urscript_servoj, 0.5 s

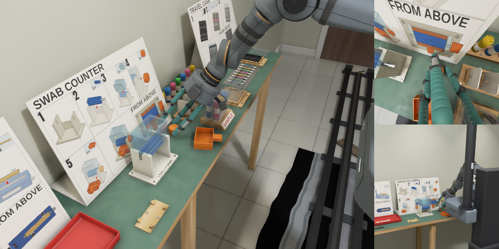R joints 85 -82 73 73 77 22 -146, 668 -92 36, 51 30 -81, 78 -55 29, 54. Torso joints 819. Camera 250 584 636, 37 -70 -61, -89 -46 -1
servoj([1.4844, -1.4291, 1.2678, 1.2828, 1.3523, 0.3879, -2.5505])
rq_move(148)
set_torso([0.819])

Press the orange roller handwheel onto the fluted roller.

servoj([1.4857, -1.4330, 1.2901, 1.2602, 1.3622, 0.3854, -2.5546])
